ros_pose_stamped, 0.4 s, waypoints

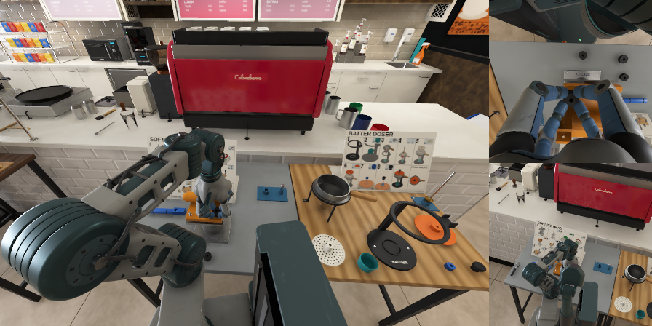R -32 -311 206, -1 0 -100, 58 -81 0, 21, tips 0 -19 156, 21 0 156, 0 21 157, -19 0 157. Base. Head -98 39. Camera -72 78 723, -10 -77 -64, -99 13 0
pose: {position: {x: -0.0322, y: -0.3111, z: 0.2064}, orientation: {x: 0.952, y: 0.305, z: -0.004, w: 0.000}}
gripper: {position: 0.0209}
thumb: {thumb_x: 0.0000, thumb_y: -0.0186, thumb_z: 0.1560}
index: {index_x: 0.0205, index_y: 0.0000, index_z: 0.1560}
middle: {middle_x: 0.0000, middle_y: 0.0213, middle_z: 0.1567}
ring: {ring_x: -0.0194, ring_y: 0.0000, ring_z: 0.1566}
base: {forward: 0.0000, left: 0.0000, turn_left: 0.000}
head: {pan: -1.704, tilt: 0.689}

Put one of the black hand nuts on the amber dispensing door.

pose: {position: {x: -0.0303, y: -0.3147, z: 0.2062}, orientation: {x: 0.952, y: 0.306, z: -0.004, w: 0.000}}
gripper: {position: 0.0060}
thumb: {thumb_x: 0.0000, thumb_y: 0.0074, thumb_z: 0.1401}
index: {index_x: -0.0174, index_y: 0.0000, index_z: 0.1290}
middle: {middle_x: 0.0000, middle_y: -0.0178, middle_z: 0.1286}
ring: {ring_x: 0.0188, ring_y: 0.0010, ring_z: 0.1285}
